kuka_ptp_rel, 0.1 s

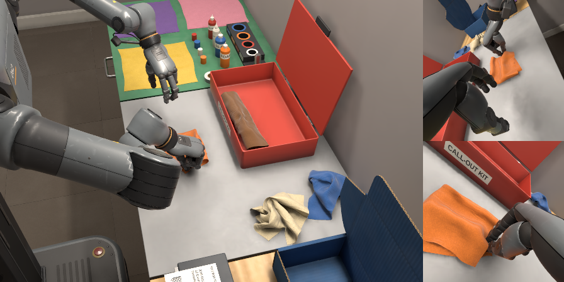R joints 69 44 -109 116 19 -70 118, 478 -34 17, 0 0 -100, 100 -5 0, 0, tips 15 40 124, 24 51 125, 6 45 63, -14 43 56. L joints 22 82 -42 128 87 -43 -25, 454 204 102, 0 -1 -100, -39 92 -1, 66, tips 17 -5 124, 27 -88 124, 6 -88 125, -13 -40 66. Torso joints 691. Base. Camera 300 -844 971, 20 67 -72, 96 -28 1

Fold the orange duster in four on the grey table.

R: PTP_REL {A1 3.94, A2 -1.06, A3 -3.81, A4 0.09, A5 0.92, A6 1.98, A7 3.27}
L: GRIP(65.7)
